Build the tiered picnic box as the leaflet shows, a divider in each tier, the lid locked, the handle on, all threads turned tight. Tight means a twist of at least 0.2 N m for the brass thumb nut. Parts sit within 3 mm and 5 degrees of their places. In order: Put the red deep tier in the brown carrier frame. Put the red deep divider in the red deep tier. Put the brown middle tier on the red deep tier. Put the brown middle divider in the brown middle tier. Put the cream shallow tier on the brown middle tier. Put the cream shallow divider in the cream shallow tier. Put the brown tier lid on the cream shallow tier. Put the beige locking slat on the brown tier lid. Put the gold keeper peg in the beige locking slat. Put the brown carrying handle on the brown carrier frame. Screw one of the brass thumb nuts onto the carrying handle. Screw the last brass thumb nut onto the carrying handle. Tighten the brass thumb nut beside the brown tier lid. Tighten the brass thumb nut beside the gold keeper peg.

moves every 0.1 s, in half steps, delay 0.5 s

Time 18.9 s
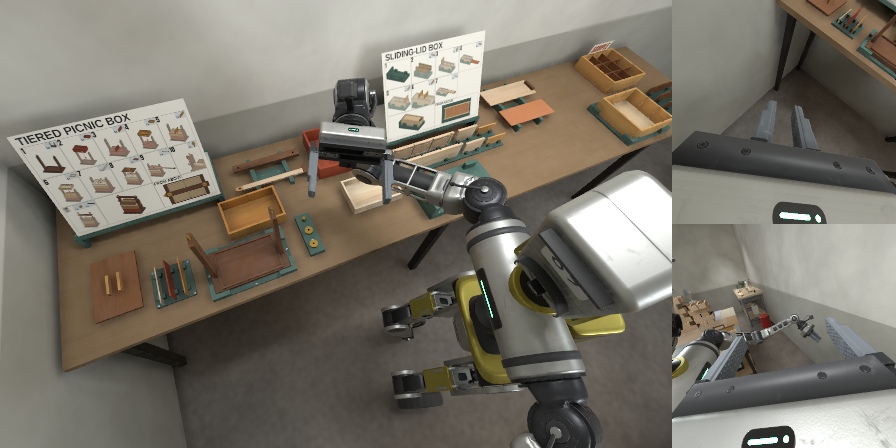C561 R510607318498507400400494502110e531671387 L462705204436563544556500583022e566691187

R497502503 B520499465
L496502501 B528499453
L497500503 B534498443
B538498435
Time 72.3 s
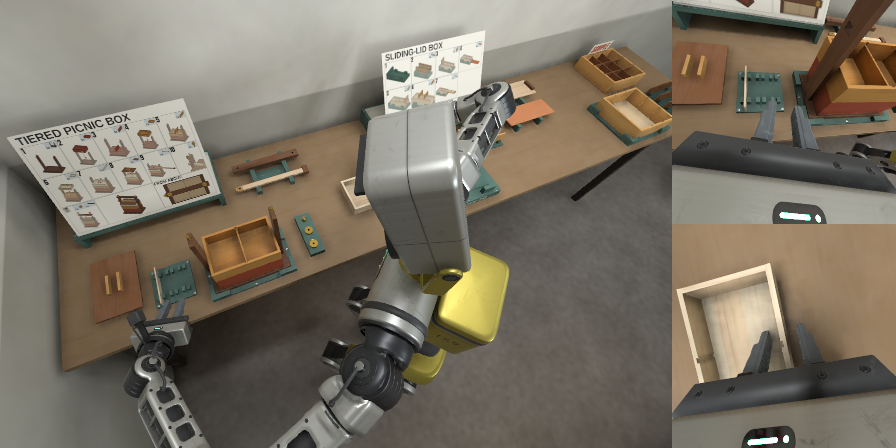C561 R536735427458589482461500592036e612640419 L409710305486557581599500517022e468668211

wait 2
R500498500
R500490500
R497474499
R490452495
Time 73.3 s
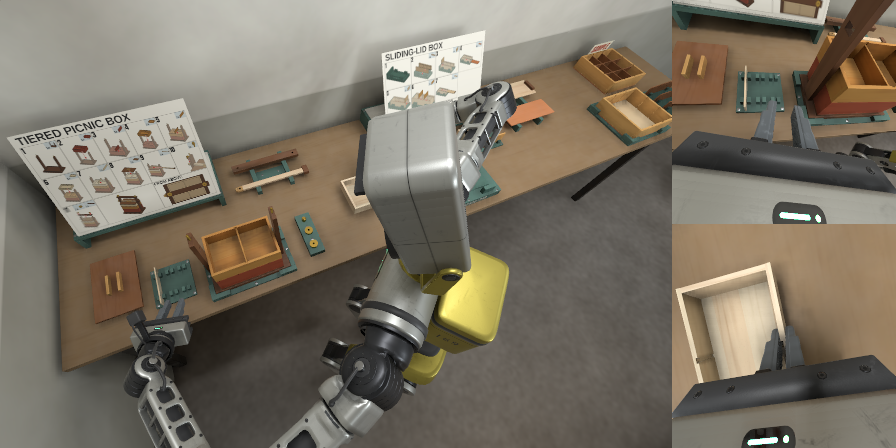C561 R536734427458589482461500592007e612639419 L409710305486557581599500517022e468668211

R427428468
R425432467
R422436466
R420440466500498500500
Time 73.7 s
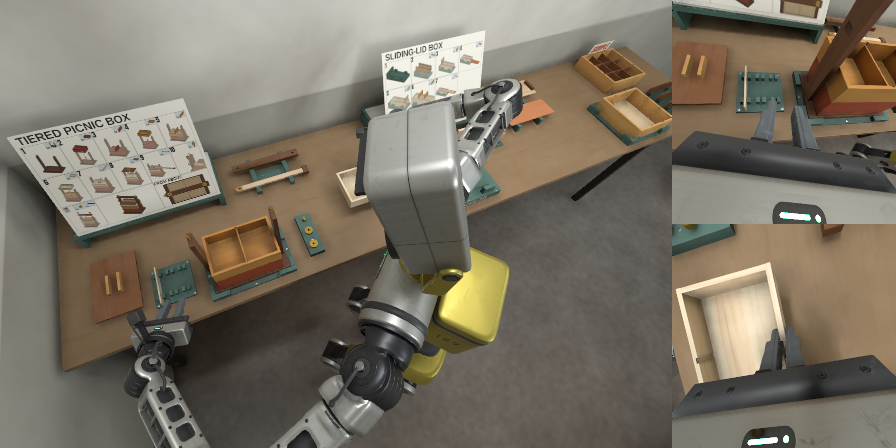C561 R532721424458589482461500592007e614635417 L409710305486557581599500517022e468668211

R419440469
R418440471e397580534
R416442472e386564525
R414442473
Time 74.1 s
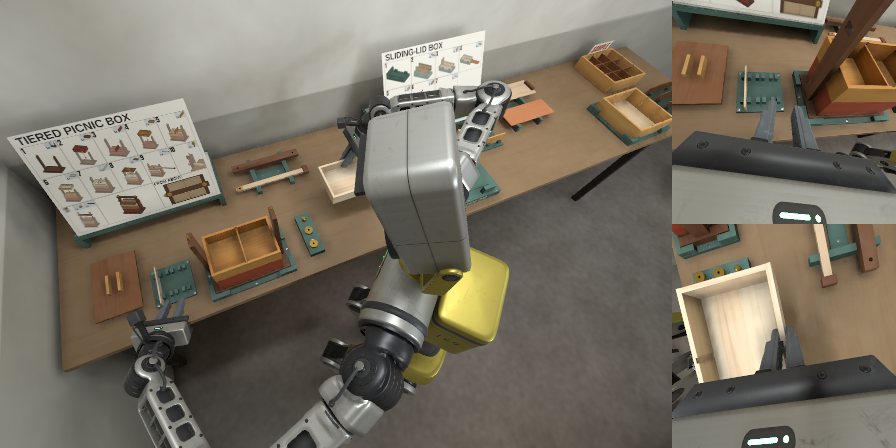C561 R514704417458589482461500592007e609640421 L409710305486557581599500517022e468668211

R414444473
R417442470
R423442461
R427442454
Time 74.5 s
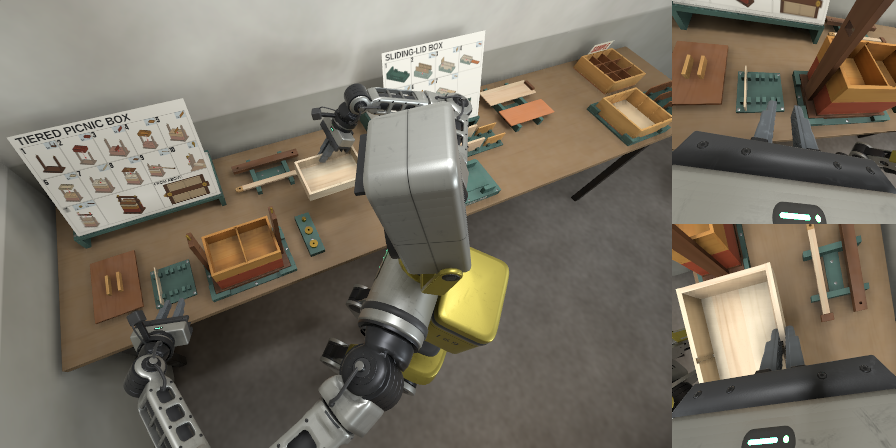C561 R496691410459589482460500592007e592657430 L409710305486557581599500517022e468668211

R430442446
R432446439
R433450435
R433460430
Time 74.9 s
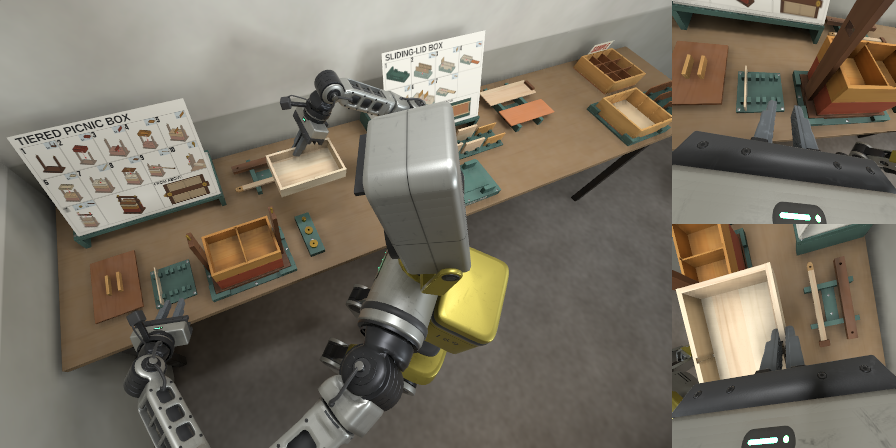C561 R480680405459589482460500592007e565664431 L409710305486557581599500517022e468668210

R436470425
R436482421
R439494417
R446508419
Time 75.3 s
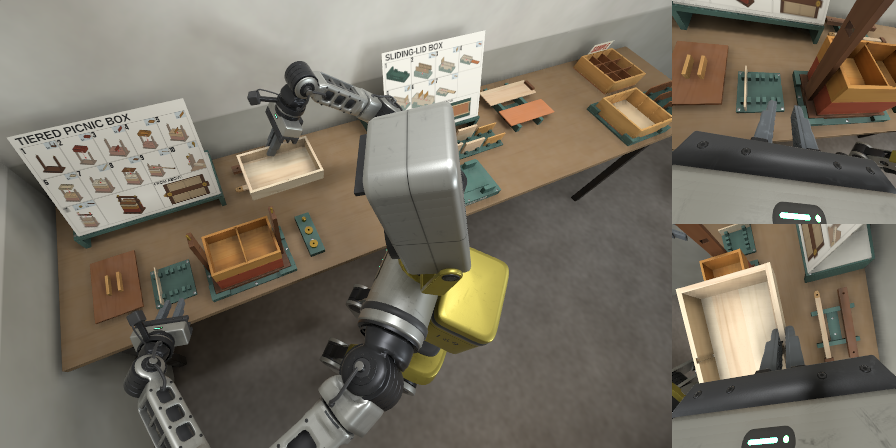C561 R464667394459589482460500592007e542659426 L409710305486557581599500517022e468668210

R453516425
R464520439
R475522452
R484516467
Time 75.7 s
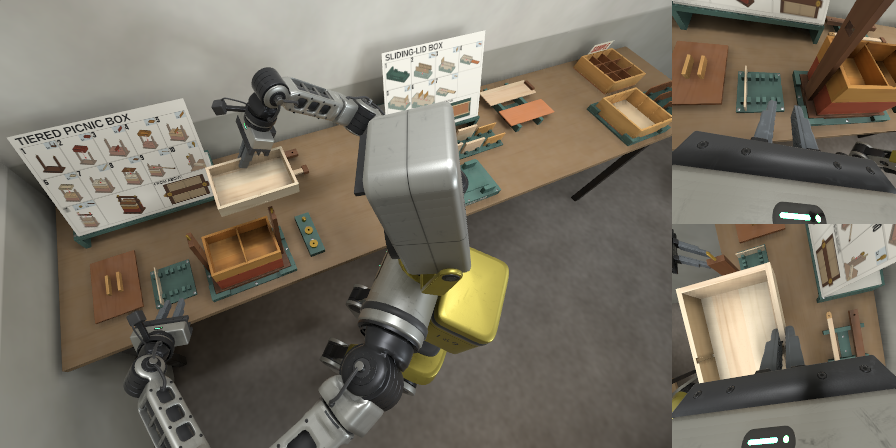C561 R450661378459589482460500592007e524653416 L409710305486557581599500517022e468668210

R492510482
R497504492
hold
hold
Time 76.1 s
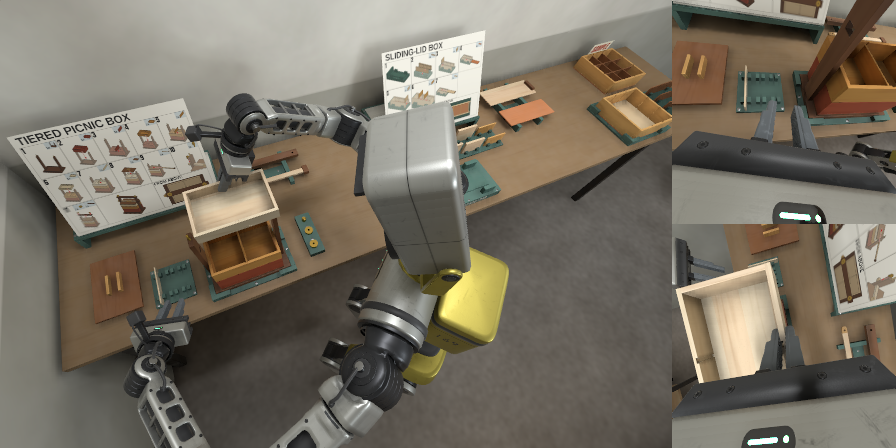C561 R439664361459589482460499592007e514652405 L409710304486557581599500517022e468668210

hold
R499510498498500501500
R497520499
R498530501
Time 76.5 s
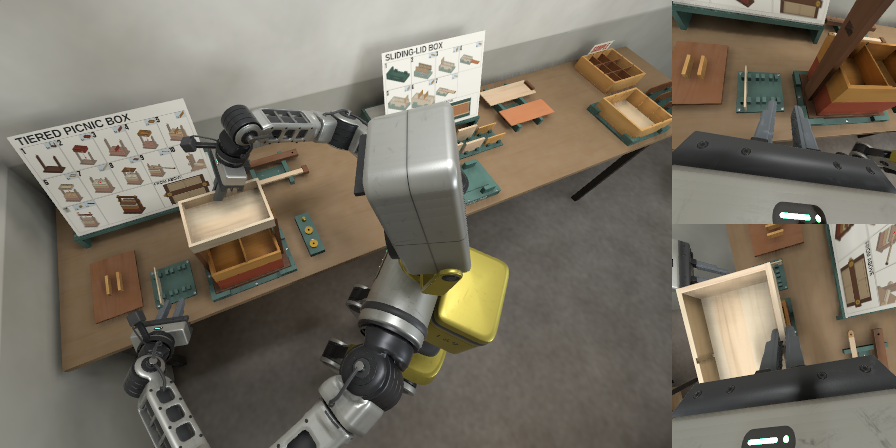C561 R437666357458589482460500592007e512652402 L409710305486557581599500516022e468668210

R500536500
R500540500
R500540500
R500544500
R502554499
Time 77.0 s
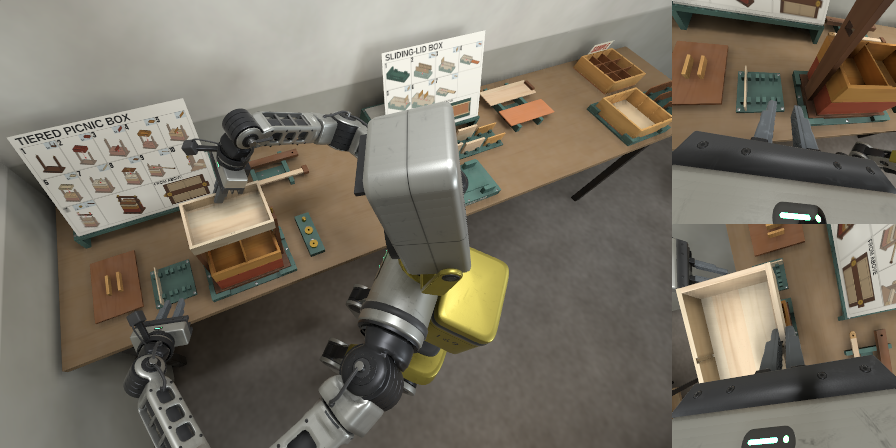C561 R436669357458589482460500592007e512654403 L409710305486557581599500517022e468668210

R500566500
R501574502
R501568502
R501554502
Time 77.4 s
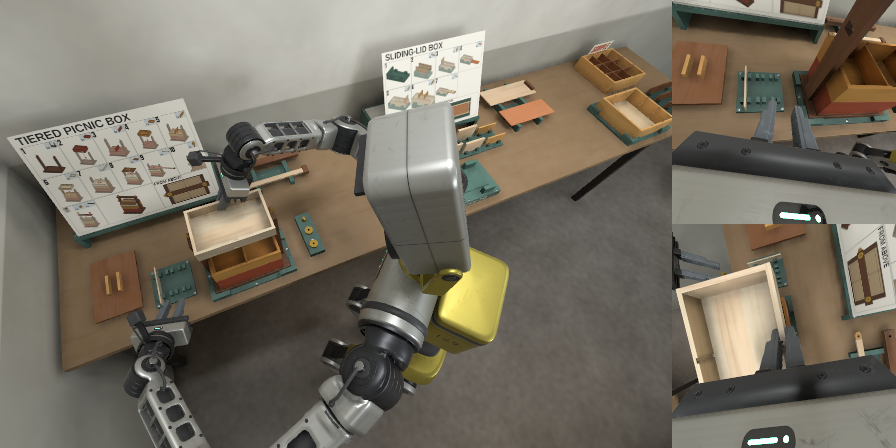C561 R436677357458589482460500592007e513659404 L409710305486557581599500516022e468668210

R500536500
R500522500
R500510500
hold
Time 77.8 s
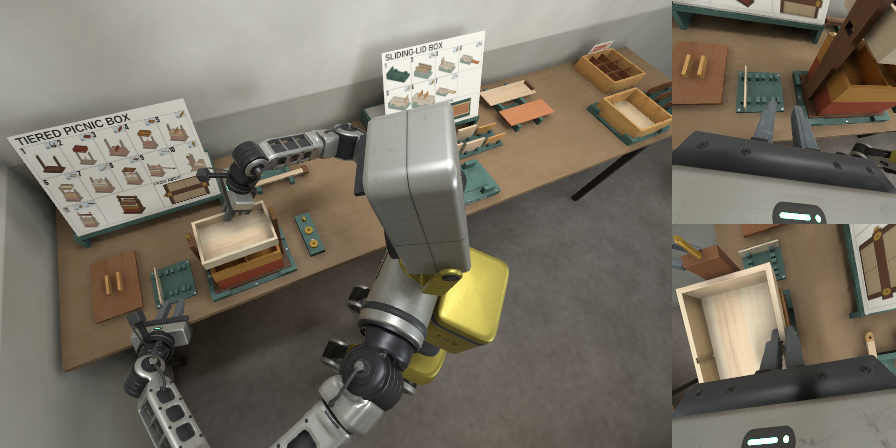C561 R437693357458589482460500592007e516666405 L409710305486557581599500516022e468668210

hold
R500502500
R500506500
R502510499
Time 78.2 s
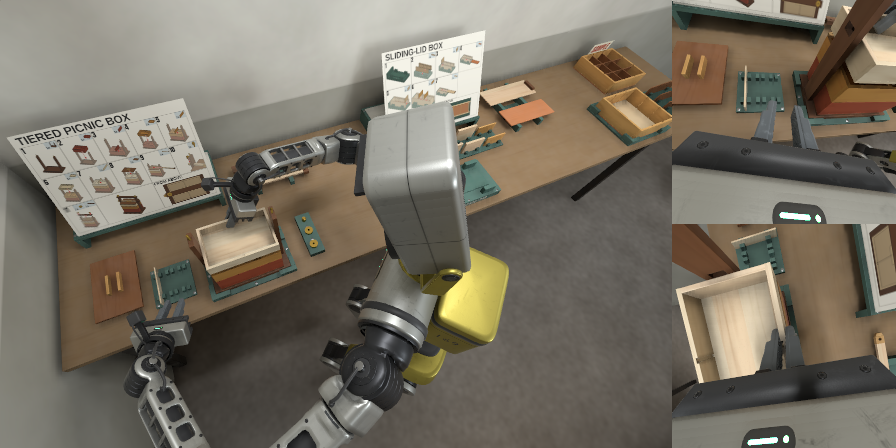C561 R436700357458589482460500592007e517671406 L409710305486557581599500517022e468668210

R502512499
R501510497
R501508497
R501504497499500498500
hold
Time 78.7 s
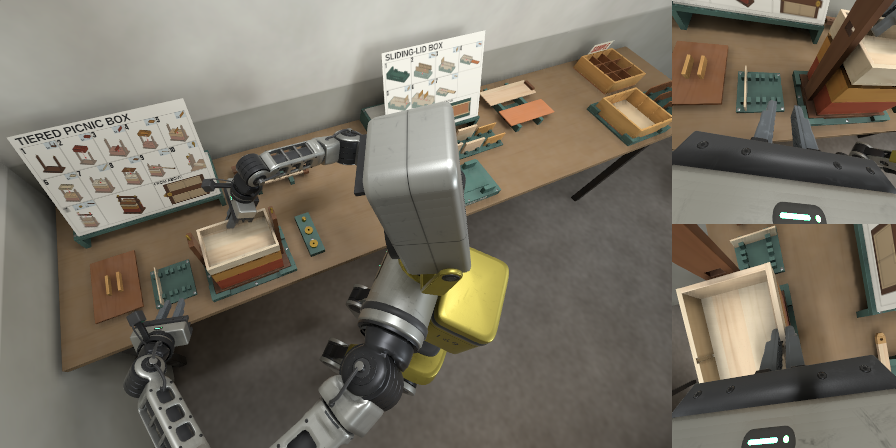C561 R436701357458589482460500592007e517671406 L409710305486557581599500517022e468668210

hold
R500504500500500500517
hold
hold
